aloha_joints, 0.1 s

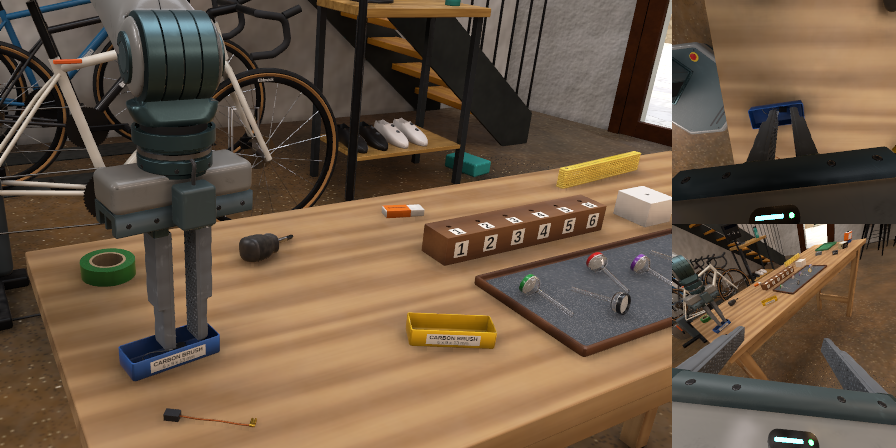R joints 57 16 -20 87 -89 88 -13, 685 -13 193, 4 92 -40, 90 -20 -38, 128. L joints -20 106 13 137 94 -73 9, 376 418 30, 0 0 -100, 68 74 0, 21. Torso joints 561. Camera 594 -106 388, -13 91 -40, 98 17 6
[-0.357, 1.850, 0.231, 2.396, 1.648, -1.283, 0.151, 0.17, 0.997, 0.282, -0.350, 1.525, -1.554, 1.537, -0.235, 1.00, 0.561]

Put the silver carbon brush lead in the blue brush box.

[-0.268, 1.878, 0.252, 2.405, 1.726, -1.343, 0.154, 0.39, 0.997, 0.282, -0.349, 1.525, -1.554, 1.537, -0.235, 1.00, 0.561]
